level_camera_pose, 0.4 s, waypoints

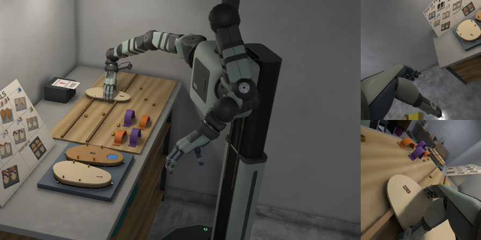R -240 1031 2086, 6 100 -5, -10 -4 -99, 81, tips 14 -19 98, 18 97 99, 3 95 102, -11 97 98. L 81 754 1121, 0 100 1, 94 -1 33, 81, tips 13 10 103, 18 -89 104, 3 -90 105, -11 -90 102. Base. Camera 1051, 4 48 88, 100 -9 0
R440758772506600495490496401081t500500500i500500500m500500500r500500500 L520688530500600501594499533081t500500500i500500500m500500500r500500500 B500500500

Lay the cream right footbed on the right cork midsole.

R440753772506600495489496401081t498506503i500495502m500493502r500498501
